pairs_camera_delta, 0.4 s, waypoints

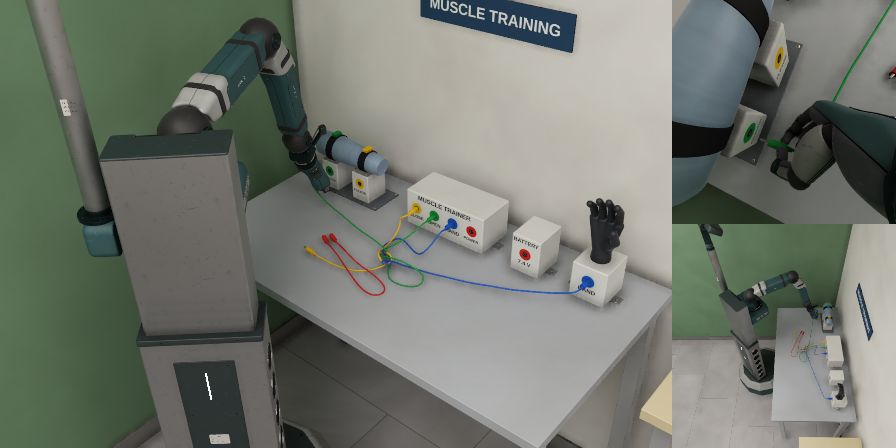R -57 -133 2290, -12 3 99, 52 85 3, 1, tips 17 35 106, 19 56 108, 6 45 62. Base. Camera 1228, -6 -82 -56

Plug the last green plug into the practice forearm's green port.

position x=+9 y=-6 z=+8 rotation rx=+3.1 ry=+3.2 rz=+3.0 grip=-1 thumb thumb_x=+1 thumb_y=+3 thumb_z=-1 index index_x=+1 index_y=-4 index_z=-2 middle middle_x=+0 middle_y=-1 middle_z=+1 | base forward=+0 left=+0 turn_left=+0.0
